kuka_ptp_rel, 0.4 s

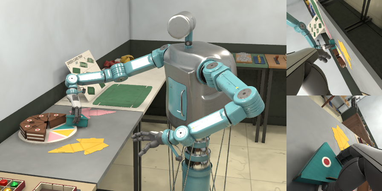R joints 70 30 -43 40 91 -82 -104, 621 -287 842, 23 5 -97, -9 100 3, 40, tips 15 18 124, 21 76 126, 4 71 125. L joints 74 85 -100 114 22 21 -34, 487 292 914, 92 -20 -34, 21 98 0, 96, tips 15 28 114, 21 -121 115, 4 -121 116. Torso joints 271. Base. Camera 990 1576 1598, -37 -88 -31, -92 39 0

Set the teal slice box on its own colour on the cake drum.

R: PTP_REL {A1 0.04, A2 0.07, A3 0.02, A4 0.20, A5 -0.01, A6 -0.08, A7 0.19}
R: GRIP(49.0)
R: SET_thumb({thumb_x -0.1, thumb_y -4.7, thumb_z 0.1})
R: SET_index({index_x 0.1, index_y 4.8, index_z 0.1})
R: SET_middle({middle_x 0.0, middle_y 6.1, middle_z 0.1})
